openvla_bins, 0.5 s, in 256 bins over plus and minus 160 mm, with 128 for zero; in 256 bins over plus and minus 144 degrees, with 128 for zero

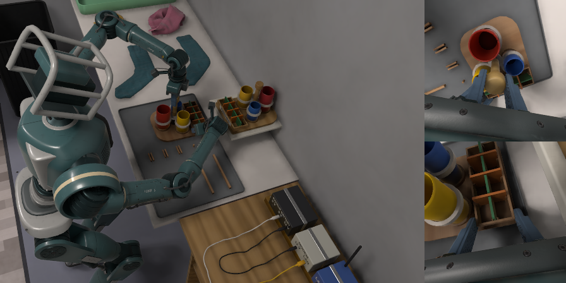R -44 -54 1750, -31 2 95, 93 -21 31, 63. L -147 -166 1672, -12 62 78, 26 -74 63, 30. Base. Camera 1369, 11 -62 -78

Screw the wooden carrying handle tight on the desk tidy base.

128 128 128 128 128 128 132 128 128 128 128 128 128 94 128 128 128
